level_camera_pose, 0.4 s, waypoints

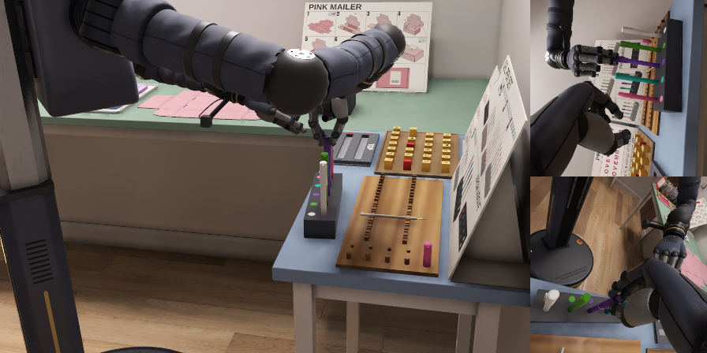R 103 453 1229, -3 100 -1, -85 -2 53, 3, tips 14 37 123, 24 55 125, 5 55 125, -10 43 56, -22 42 51. L 51 486 1391, 76 64 5, -36 37 86, 9, tips 15 -30 124, 16 -64 125, 6 -44 74, -10 -41 66, -22 -39 59. Base. Camera 615, -2 39 92, 100 5 0
R526613557497600499415498553003t500500500i500500500m500500500r500500500l500500500 L513621598576564505464537586009t500500500i500500500m500500500r500500500l500500500 B500500500

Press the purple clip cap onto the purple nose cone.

R526618557498600499415498553000t502515494i498491496m500493497 Li500501500l500500499
